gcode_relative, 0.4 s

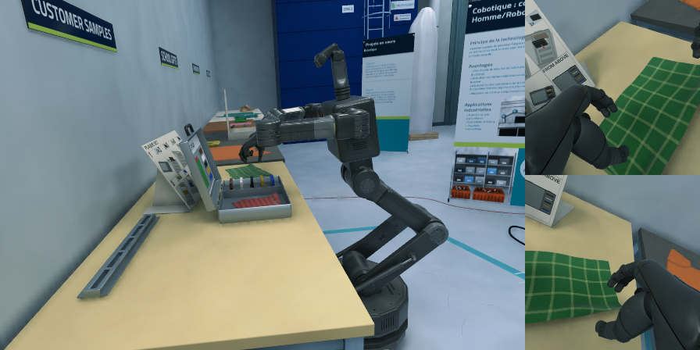R 449 -322 895, 11 20 -97, 99 -15 8, 55, tips 15 12 125, 24 82 125, 6 82 125, -10 40 66, -21 39 60. L 462 -128 894, -2 -20 -98, -99 15 -1, 54, tips 15 -12 124, 24 -82 125, 7 -82 125, -10 -40 66, -22 -39 60. Base. Camera 394 1469 1245, 2 -96 -26, -100 0 -7

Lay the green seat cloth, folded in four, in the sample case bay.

T1 G91 G1 X-11.3 Y19.6 Z4.6 A3.9 B1.1 C-14.6 S54.7
T2 G91 G1 X27.0 Y-12.2 Z4.3 A-3.7 B1.2 C-15.2 S54.6
